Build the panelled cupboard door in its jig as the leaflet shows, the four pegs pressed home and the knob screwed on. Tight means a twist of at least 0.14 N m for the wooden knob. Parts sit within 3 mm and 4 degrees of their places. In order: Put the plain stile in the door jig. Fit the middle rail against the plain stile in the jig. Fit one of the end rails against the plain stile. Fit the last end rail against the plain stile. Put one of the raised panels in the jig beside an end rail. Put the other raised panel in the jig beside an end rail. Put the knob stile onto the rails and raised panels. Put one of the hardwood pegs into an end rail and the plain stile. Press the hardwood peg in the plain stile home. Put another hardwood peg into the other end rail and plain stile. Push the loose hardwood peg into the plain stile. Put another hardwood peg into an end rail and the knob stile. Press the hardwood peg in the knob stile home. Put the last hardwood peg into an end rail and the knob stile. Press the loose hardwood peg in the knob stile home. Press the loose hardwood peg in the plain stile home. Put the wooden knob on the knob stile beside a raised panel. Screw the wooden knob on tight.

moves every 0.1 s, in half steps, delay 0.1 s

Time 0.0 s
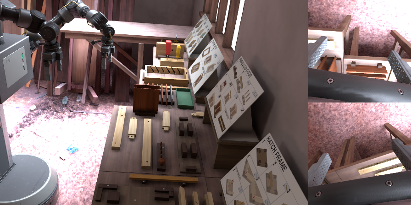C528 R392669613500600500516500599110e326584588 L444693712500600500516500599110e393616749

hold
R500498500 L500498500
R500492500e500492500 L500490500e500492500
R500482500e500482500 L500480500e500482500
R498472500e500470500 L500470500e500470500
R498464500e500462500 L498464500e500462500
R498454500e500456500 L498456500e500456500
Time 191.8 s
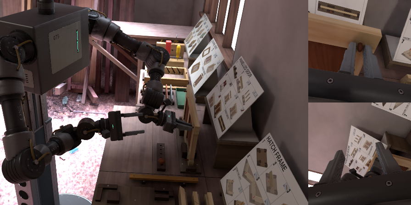C528 R505667516598489514516588456056e412673450 L560697557597526499499500400021e517640617

L498498500
L488496500
L476498501
L464516503496496506500
L460540506490492512500
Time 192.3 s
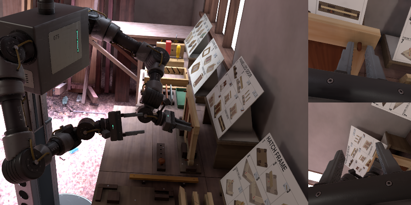C528 R505667516598489514516588456056e412673450 L559696557597526500500500400021e516642618

L466582507483486521500
L476616507475484525500
L486638507467484527500
L494636502459486524478
L502628498447492514500
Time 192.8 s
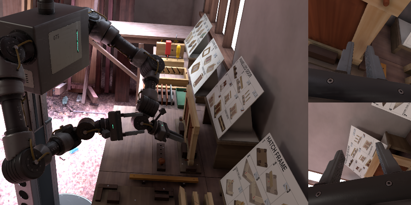C528 R505667516598489514516588456056e412673450 L551717559591542504512484402021e511652617

L512606496438498503500
L520566497444504492500
L516532499458506490500
L510508500478504493500
hold
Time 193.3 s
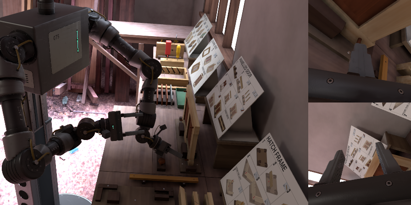C528 R505667516599489513516588456056e412673450 L554740558590542486514444418000e509651607

hold
hold
L504504502
L510508500
L516512499
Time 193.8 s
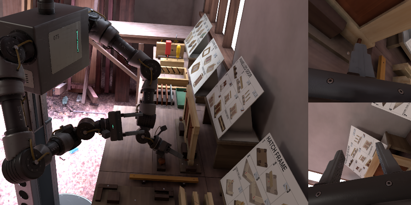C528 R505667516598489514516588456056e412673450 L555741558590541484512441420000e509651607

L518512497
L520510497
L520506497
L526508499
L534510499
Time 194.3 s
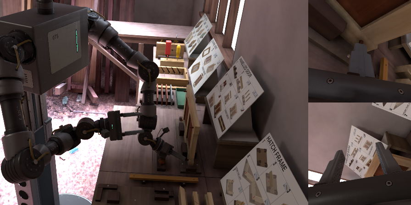C528 R504667516598489514516588456056e412673450 L557743557590541484512441420000e507653605

L540514500
L540514500
L540514500
hold
hold
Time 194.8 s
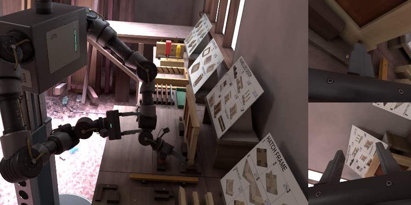C528 R503666516598489514516588455056e412673451 L558742557590541484512441420000e506654605

hold
L526510503
L512504504
L500498506
L490494506500500500518
L488492504
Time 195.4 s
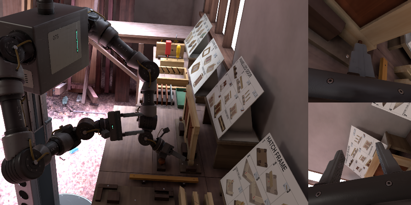C528 R505667516598489513516588456056e412673450 L558742557590541484512441420000e508653605

hold
hold
hold
hold
L500502500502500502500
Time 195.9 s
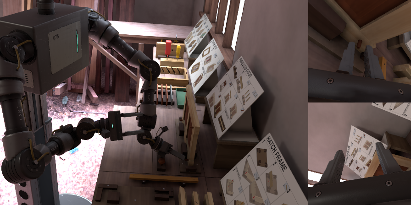C528 R505667516598489514516588456056e412673450 L556741558590541484512441420018e508652606

L498500500510504506500
L496498500520510509500
L498498500531516513500
L498500502537520517500
L502502502537520519500e517478513
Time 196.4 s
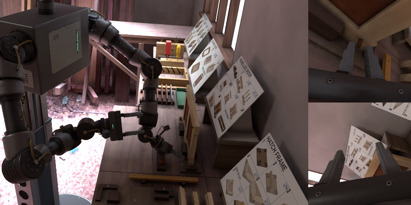C528 R505667516598489514516588456056e412673450 L556741558587547484510452413018e510649607

L504506500531516515500
L510510498518510509500e500504508
L516512495e494514504
L516514497e492518504
L514512495500500500482e492514500
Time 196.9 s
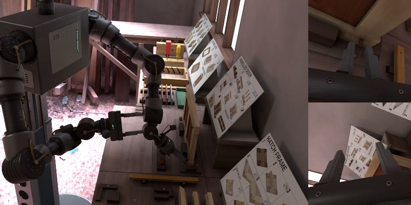C528 R505667516598489514516588456056e412673450 L557743558580559486503473404018e512647609

hold
hold
hold
L500500502
hold
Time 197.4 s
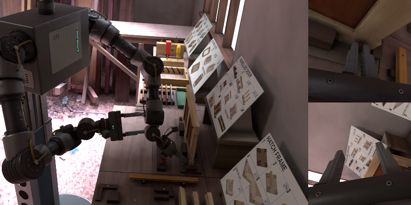C528 R505667516598489514516588456056e412673450 L559744557580559486503473404006e511649609

hold
L498500502
L496500502
L492500502
hold
L492500500
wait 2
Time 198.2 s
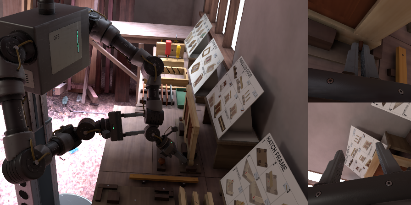C528 R505667516599489514516588456056e412673450 L559744557580559486503473404006e511649609

L492500502500500500515
hold
hold
hold
L496498500
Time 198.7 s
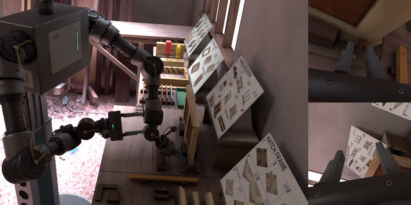C528 R505667516598489514516588456056e412673450 L558744557580559486503473404021e511649610

L490492500
L476484501498496506500
L462474502494492512500
L454472500487484527528
L452474494480474543500
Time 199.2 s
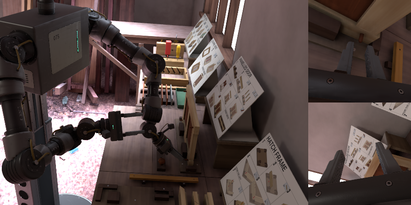C528 R505667516598489514516588456056e412673450 L552741557577563487508471405021e512648613

L453474488476466555500e492524546
L453474486476460561500e487526519
L451474486481454563500e488520489
L449476488487450563500e491510464
L447474486491448562500e496494446
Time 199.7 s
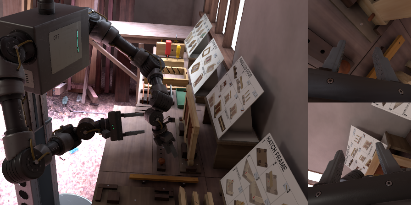C528 R505667516598489514516588456056e412673450 L541734555543590493552469420049e511652621

L445472486497446562500e505470436
R500500500 L451474488500452554500e512456439
L464480491502464540500e514456451
L478488495503478524500e509470470
L490494498502490512500
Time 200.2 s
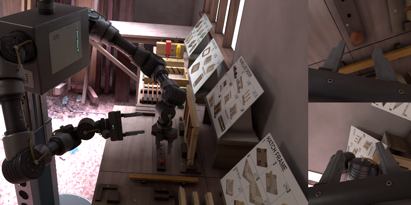C528 R505667516598489514516588456056e412673450 L530728552503600499585497448049e512646609

hold
hold
hold
L500514500e500498496
L500532498e498498494
L500552498e494502488
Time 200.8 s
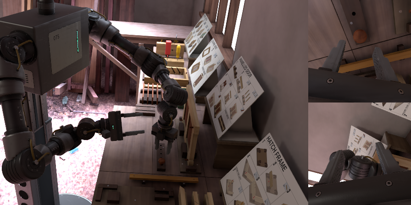C528 R505667516598489514516588456056e412673450 L529729552500600500586500450049e513644607

L500562500e488512489
L500560502e485518487
L500550500
L500536498
L500524500
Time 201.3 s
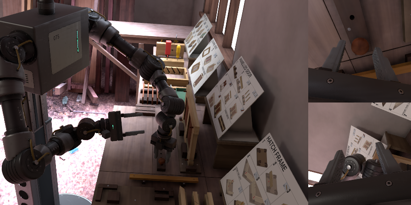C528 R505667516599489514516588456056e412673450 L529742552500600500586501450049e510647603

L500512500
hold
hold
L500500500498500500460
L500500500498500500460
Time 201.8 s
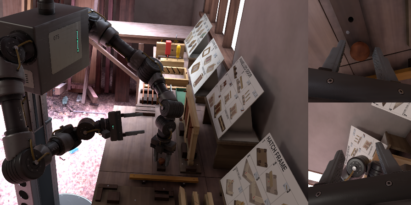C528 R505667516598489514516588456056e412673450 L529746552500600500586500450049e509649601

L500500500500500500460
L498498500500500500460
L500498500500500500469
hold
L500500500
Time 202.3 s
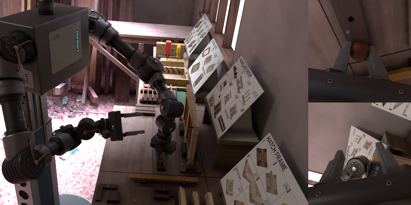C528 R505667516598489514516588456056e412673450 L529745552500600500586500450030e509649602

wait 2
L500492500
L500480500500498500500
L500460504496496502500
L500446508490490504500
L501446518476472511500
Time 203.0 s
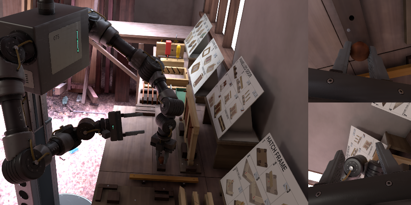C528 R505667516598489514516588456056e412673450 L529742552500600499587500451030e510647604

L501454528461454518500
L504462540449438526500
L508464546443430530500
L508464548443424536500
L508464546446424538500
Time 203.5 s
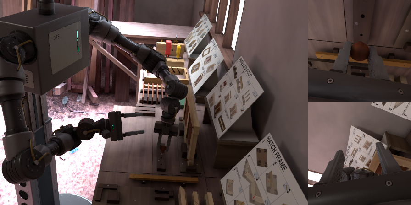C528 R505667516598489514516588456056e412673450 L530730559491593465599505489030e512651637

L510464546446422542500
L512464546446422544500
L516464549448420548500e412534610
L516464551448422548500
L518464553446422550500
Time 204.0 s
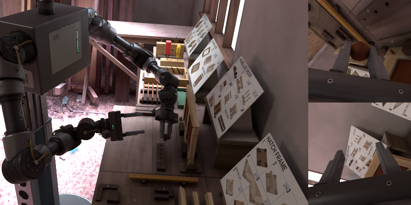C528 R505667516598489514516588456056e412673450 L533721570500566425579546540030e495661669

L516464553446424550500
L518464555446424550500
L520466557446424548500
L521468561442424548500
L521468565440424546500
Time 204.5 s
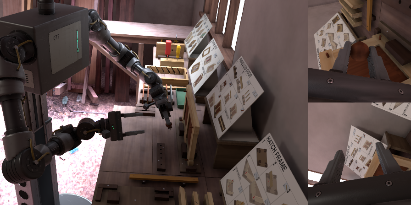C528 R505667516598489514516588456056e412673450 L538712583533535412519588543030e470670686

L521468567438424545500
L521468569438424541500
L521470571435426537500e390552456
L519472575433426533500
L517472577433428525500
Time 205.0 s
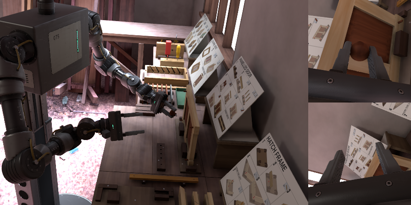C528 R505667516598489514516588456056e412673450 L543703600574514434472595489030e443681683

L515472577433428519500
L513472578432430513500
L513476574434434509500
L517482561446446504500
L522488543460460502500
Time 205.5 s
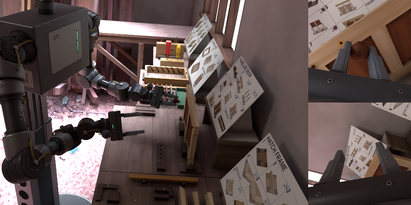C528 R505667516598489514516588456056e412673450 L547695618598503481484565426030e423693660

L523496525478476501500
L520500511
L512502504498498500500
hold
L500500500
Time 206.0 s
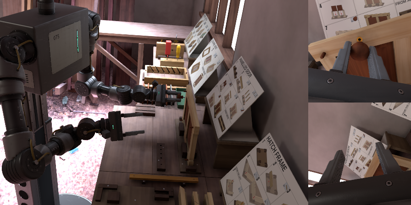C528 R505667516598489514516588456056e412673450 L552694624600501499498550414030e424697648

hold
hold
L508500500
L516500499
L520500499502500498500
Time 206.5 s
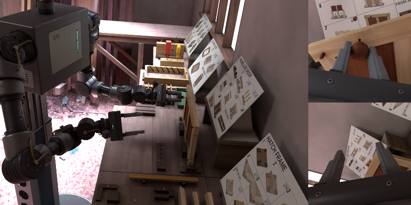C528 R505667516598489514516588456056e412673450 L553694624600501499498550413030e424697648

L518500499e520500503
L514500499
L508502500
L504502498
L504498498
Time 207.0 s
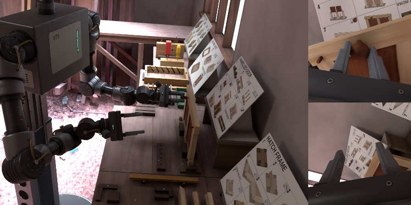C528 R505667516598489514516588456056e412673450 L557694624600500499499551414030e428697648

L504496498
L504496498
L504498502
L504500504
L504502504
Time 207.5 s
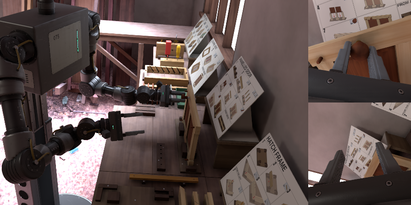C528 R505667516598489514516588456056e412673450 L558694624600501499499551414030e429697647

L504502500
hold
L500498498
hold
hold
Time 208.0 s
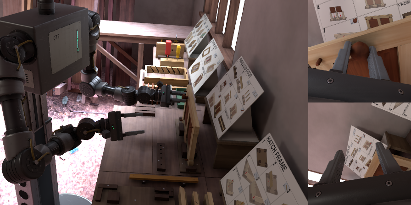C528 R505667516598489514516588456056e412673450 L558694624600501499499551414030e430697647

hold
L502500498548500500500
L504500498596500502500
L504502498622502503500e522492539
L502502500626502503500
L500502500626502501500
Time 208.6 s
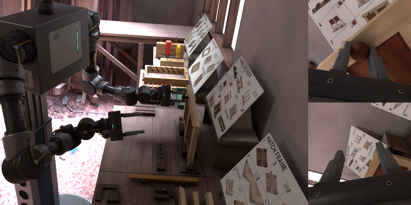C528 R505667516598489514516588456056e412673450 L559694624600501500499581441030e432696651

L500502500626500501500e523490533
L500502498624500503500
L502502498626500503500
L502504500626500503500
L502504500628500503500e527488529
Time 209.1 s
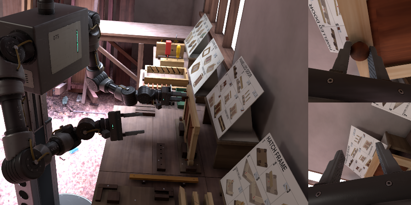C528 R505667516598489514516588456056e412673450 L559693624600500501499585553030e438694659

L500504500628500503500
L502504500628500503500
L502504500628498503500
L502504500626498503500e529486523
L502504500626498503500
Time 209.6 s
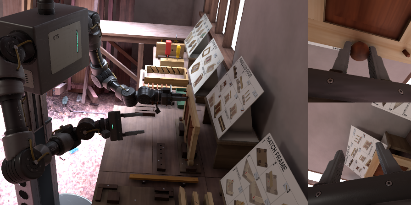C528 R505667516598489514516588456056e412673450 L559693624600499501499493600030e444691666

L502504500626500503500
L502502500628500503500
L502502500626500503500
L502502500624498503500
L502502500626500501500e529484519
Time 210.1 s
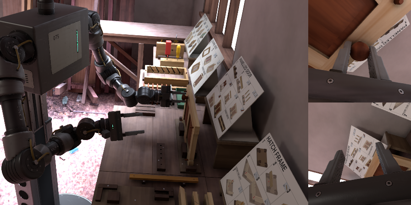C528 R505667516598489514516588456056e412673450 L558694624600499500499408540030e450687671

L502502500628500501500
L502502500626500503500
L502500500628500503500
L500500500626500503500
L502500500626500501500e527482513
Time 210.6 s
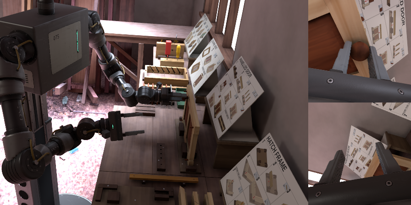C528 R505667516598489514516588456056e412673450 L559694624600499499499422437030e456683675

L500500500620500499500
L494500500578500497500
L484500499534500495500
L480500499506500494500
L480500499500502492500
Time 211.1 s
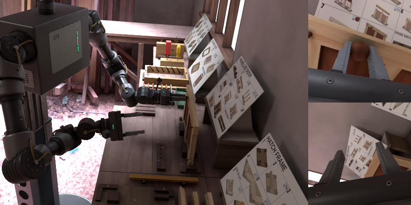C528 R505667516598489514516588456056e412673450 L557694624600498499499489401030e459681677

hold
hold
hold
hold
L508498500500502506500
L518498499500500512512
